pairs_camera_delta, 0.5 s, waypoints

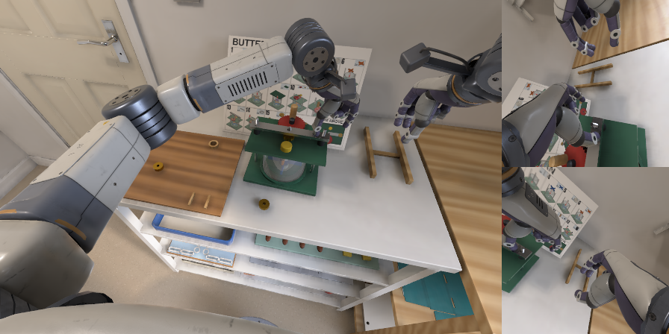R 317 -78 453, 0 64 77, 28 -74 61, 36, tips 15 22 124, 23 72 126, 6 72 125, -10 41 66, -21 39 59. L 200 -98 544, -1 64 77, -93 27 -23, 48, tips 15 -4 124, 15 -90 125, 6 -44 74, -10 -40 66, -21 -39 60. Base. Head 12 51. Camera 532, 0 -64 -77

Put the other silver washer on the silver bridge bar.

R: position x=+0 y=+0 z=+0 grip=+1 thumb thumb_x=+0 thumb_y=+0 thumb_z=+0 index index_x=+0 index_y=+0 index_z=+0 middle middle_x=+0 middle_y=+0 middle_z=+0 ring ring_x=+0 ring_y=+0 ring_z=+0 little little_x=+0 little_y=+0 little_z=-1 | L: position x=-24 y=-7 z=+9 rotation rx=+0.1 ry=+0.1 rz=-0.1 grip=-1 thumb thumb_x=-1 thumb_y=+0 thumb_z=+0 index index_x=+0 index_y=+0 index_z=+0 middle middle_x=+0 middle_y=+0 middle_z=+0 ring ring_x=+0 ring_y=+0 ring_z=+0 little little_x=+0 little_y=+0 little_z=+0 | base forward=+0 left=+0 turn_left=+0.0
